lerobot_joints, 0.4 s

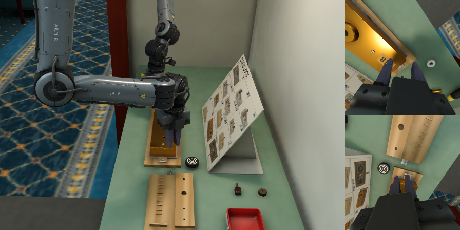R joints -15 11 -16 101 -45 -81 126, 285 -155 127, 0 0 -100, -89 -46 0, 15. L joints 44 41 -111 103 -40 -43 -6, 212 190 93, 0 -1 -100, -59 81 0, 48. Torso joints 740. Base. Camera 288 -1109 849, -1 84 -54, 100 2 2
{"right_j1.pos": -14.8, "right_j2.pos": 11.2, "right_j3.pos": -15.6, "right_j4.pos": 100.7, "right_j5.pos": -45.2, "right_j6.pos": -80.5, "right_j7.pos": 125.8, "right_grip.pos": 16, "left_j1.pos": 44.0, "left_j2.pos": 41.1, "left_j3.pos": -111.4, "left_j4.pos": 102.9, "left_j5.pos": -40.2, "left_j6.pos": -43.0, "left_j7.pos": -5.8, "left_grip.pos": 51, "t1.pos": 739.7, "forward.pos": 0.0, "left.pos": 0.0, "turn_left.pos": 0.0}

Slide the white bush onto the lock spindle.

{"right_j1.pos": -14.7, "right_j2.pos": 10.7, "right_j3.pos": -13.4, "right_j4.pos": 101.2, "right_j5.pos": -48.0, "right_j6.pos": -81.3, "right_j7.pos": 123.5, "right_grip.pos": 16, "left_j1.pos": 36.8, "left_j2.pos": 50.0, "left_j3.pos": -107.4, "left_j4.pos": 104.3, "left_j5.pos": -32.0, "left_j6.pos": -43.4, "left_j7.pos": 12.5, "left_grip.pos": 51, "t1.pos": 739.2, "forward.pos": 0.1, "left.pos": 0.0, "turn_left.pos": 0.0}
